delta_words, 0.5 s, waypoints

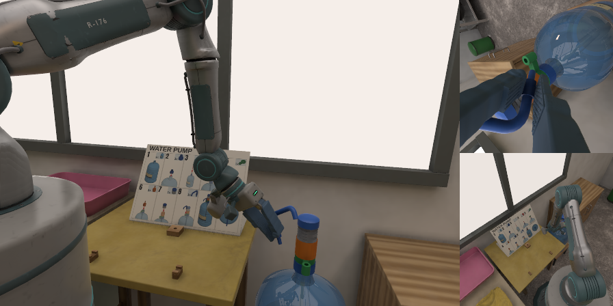R 123 354 660, 67 73 -10, -49 54 69, 15. Base. Camera 465, 1 21 98, 100 -3 0

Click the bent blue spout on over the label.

R right 44 down 5 near 10 tipaway 24 cw 27 close 7 B500500500
